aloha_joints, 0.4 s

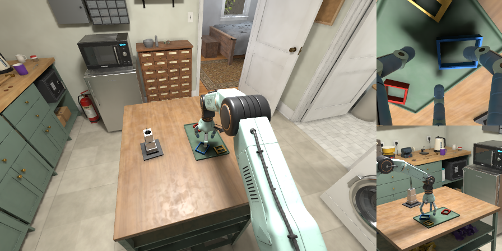R joints 6 55 64 1 57 -107, 640 -72 56, 0 0 -100, -18 98 0, 78, tips 0 -47 146, 40 23 147, -41 23 147. Torso joints 318. Base. Head -15 41. Camera 50 188 718, 73 -20 -66, -26 -97 0
[0.111, 0.961, 1.111, 0.010, 0.994, -1.872, 0.55, 0.000, -0.047, 0.146, 0.040, 0.023, 0.147, -0.041, 0.023, 0.147, 0.318, 0.000, 0.000, 0.000, -0.264, 0.719]

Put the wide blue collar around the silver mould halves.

[0.116, 0.973, 1.113, 0.012, 0.982, -2.431, 0.55, 0.000, -0.047, 0.146, 0.041, 0.023, 0.147, -0.041, 0.023, 0.147, 0.318, 0.000, 0.000, 0.000, -0.264, 0.719]
